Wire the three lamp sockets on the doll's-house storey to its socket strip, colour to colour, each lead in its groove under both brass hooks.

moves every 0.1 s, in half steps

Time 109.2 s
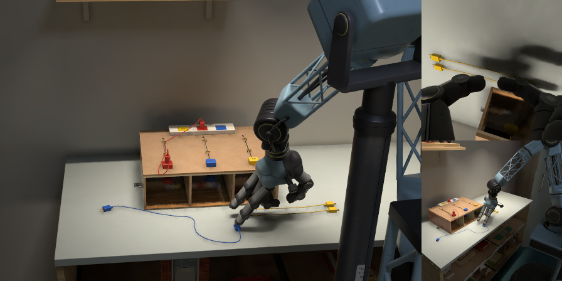C527 R552733625517595525405523479018t500478658i530626655m500519660r470624658e601586554

hold
hold
R502502500
R504502502
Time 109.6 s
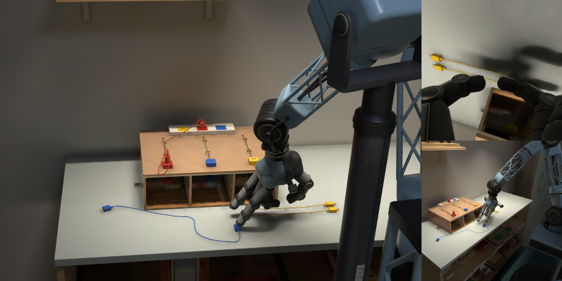C527 R552733625518595525405523479018t500478658i530624657m500519660r470624658e601586554

R506500503
R508500501i500501500
R508500501
R506502501
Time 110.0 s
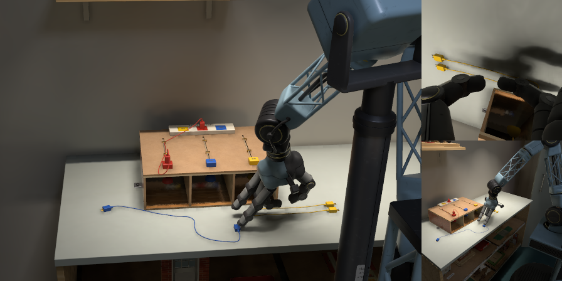C527 R553733625519595525405524479018t500478658i530624657m500519660r470624658e601586554

R506502503
hold
Ri500502498
R502500500
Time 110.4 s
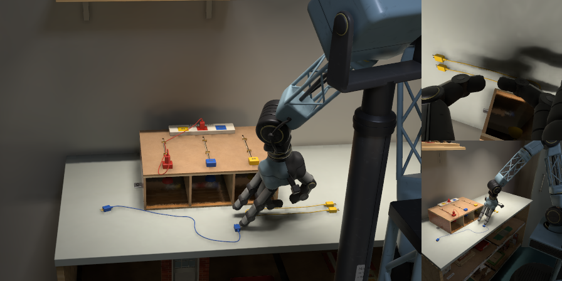C527 R554734626519595525405524479018t500478658i530623659m500519660r470624658e601586554

hold
hold
R506474499496486498500t500502500i500502498m500498500r500501499
R508454497493470493500i500501499m500497499
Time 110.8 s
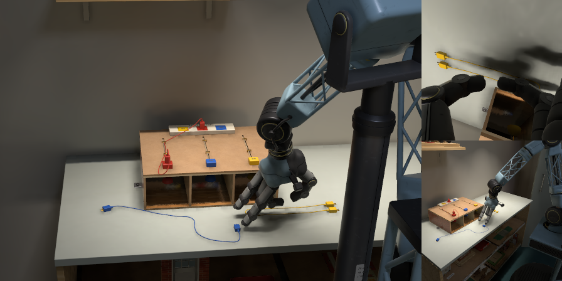C527 R555731626518595525407525473016t500479658i530622659m500518660r470623658e602585552

R499458488489452489500t500502499i500498502m500496498r500497502
R482484480485438487500t500499500i500502498m500499500r500502498
R472498477481430486500t500501500i500504497r500504496
R472498475481430486500m500501501r500503497e501502508
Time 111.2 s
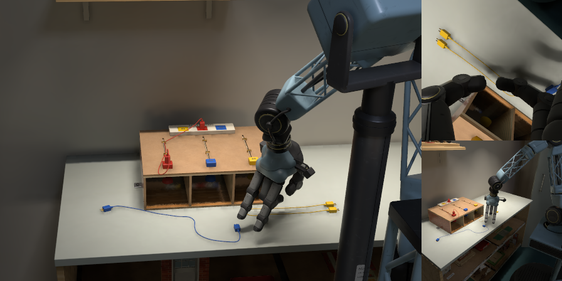C527 R551727622517596522431527433014t500479658i530623659m500517660r470621660e604584548

R474498475481430486500r500505496e501502508
R470500473481430488500e499502506
R474500475481430488500r500505496e501504508
R472498475481428488500r500504497e501504508
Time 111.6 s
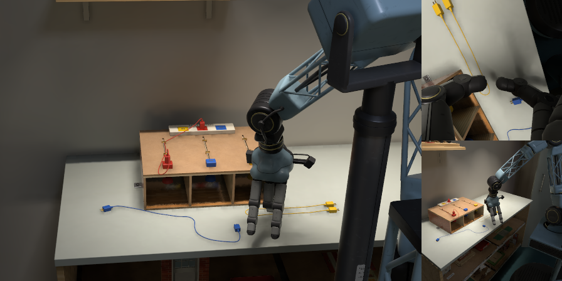C527 R546727617515597518469522408013t500480658i530625657m500517660r470623659e604584549

R472498475483428490500r500502498e501502508
R472500475485426491500e503504512
R472504477489424491500e503504512
R470508479493424489500r500502498e499504508
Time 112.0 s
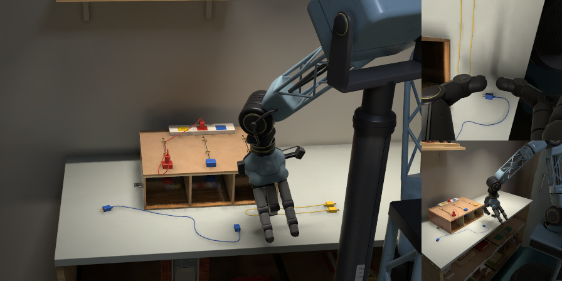C527 R540727611514598516528512405013t500480658i530625657m500517660r470623659e605585551

R472510481499424492500e497502506
R472514481503424492500e502500504
R475516484505424492500
R473516483507424491500
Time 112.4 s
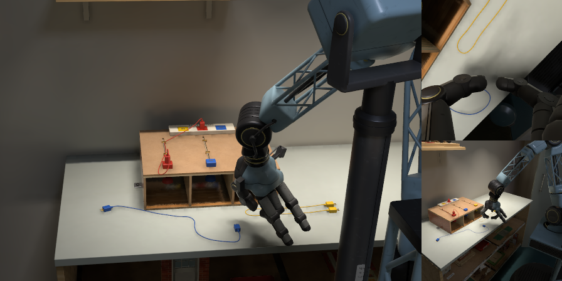C527 R534730608509597524575509434013t500480658i530625657m500517660r470623659e604585553

R471514483507424489500
R473516483509424487500
R473516485509424485500
R473516483509426485500
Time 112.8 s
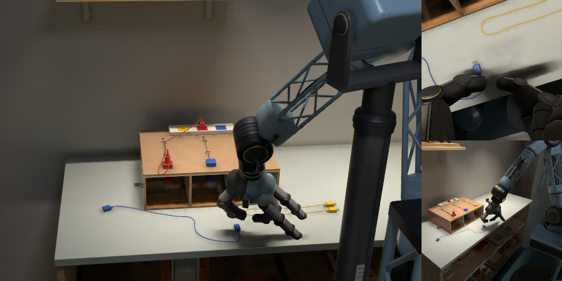C527 R528733605503594534599502484013t500480658i530625657m500517660r470623659e604586555

R477520492509432485500
R482528502507440485500
R489526507503458488500
hold
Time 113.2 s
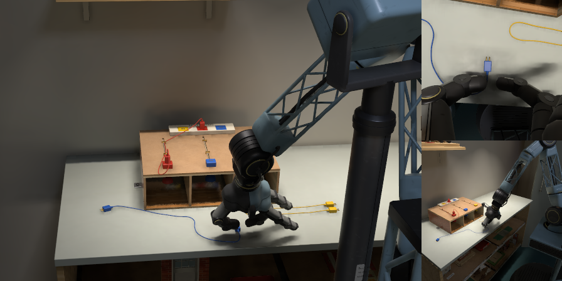C527 R525738605499593537598493521013t500480658i530625657m500517660r470623659e603589561

hold
R500498500
hold
R500500500500500500500
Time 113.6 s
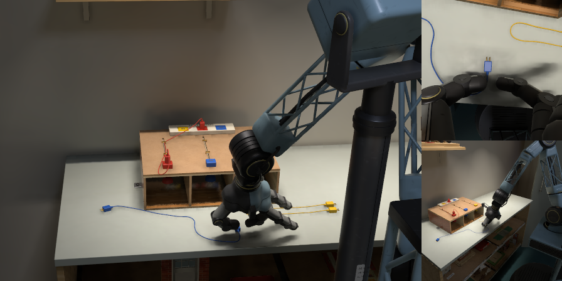C527 R525738605499593537598493521013t500480658i530625657m500517660r470623659e603589562

R500502500
R496514500502502500500
R492526499
R490526501
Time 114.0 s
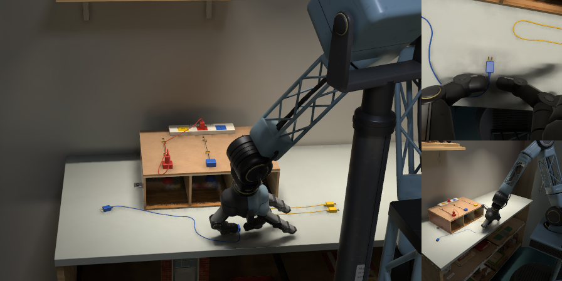C527 R524741605499592538598493520013t500480658i530625657m500517660r470623659e601591565

R493516507
R497506514
R497500516
hold
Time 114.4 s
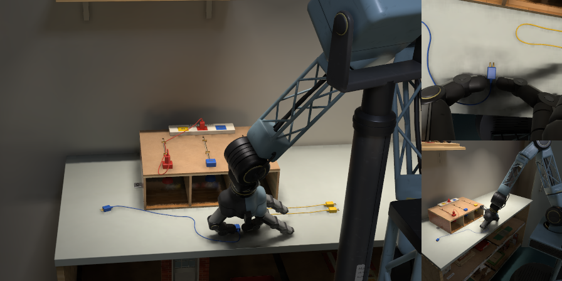C527 R523743608499592538598493520013t500480658i530625657m500517660r470623659e600593568

hold
Rr500502498
R500500500t500504500m500496500
Rt500505500m500495500
Rm500495500
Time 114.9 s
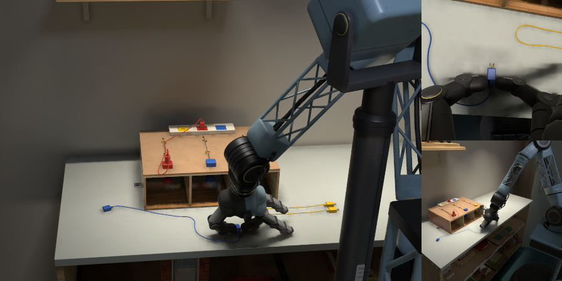C527 R523743608499592538598493520008t500483658i530625657m500514660r470622659e600593569

Rt500504500m500495500
R500500500500502500500t500500499i500498502m500497498r500502498
Rt500501498i500493506m500496497r500498501
R500498500i500493506r500496503
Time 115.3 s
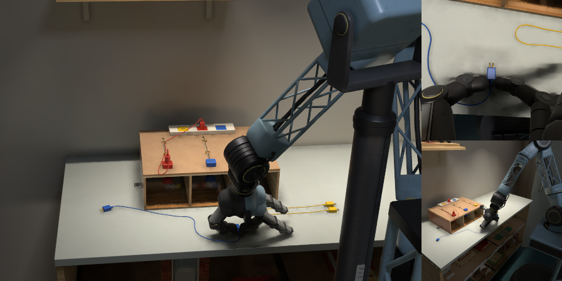C527 R523743608499592538598493519007t500483658i530623659m500513660r470620661e600593569

R500494500t500503499i500492506m500495498r500496503
R500486500i500492506r500498501
R500482500i500492506
R500476500i500492505r500502499
